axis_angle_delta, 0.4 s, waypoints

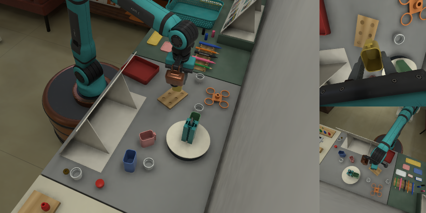R 682 -8 165, 0 0 -100, 94 33 0, 40. Base. Camera 1049 -690 932, -35 52 -78, 81 58 3

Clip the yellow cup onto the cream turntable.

position: 4.1 -6.6 2.6; rotation: -0.01 0.00 -1.00 39.6; gripper: 3.0
base: 0.0 0.0 0.0
